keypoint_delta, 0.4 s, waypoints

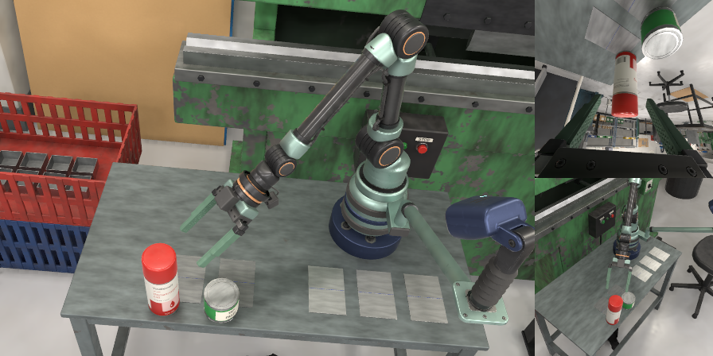R -66 843 645, -64 69 -32, 45 0 -89, 80. Camera 1013, 6 71 70, 100 -9 0

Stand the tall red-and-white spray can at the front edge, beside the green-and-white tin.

R521460511508508504508508504
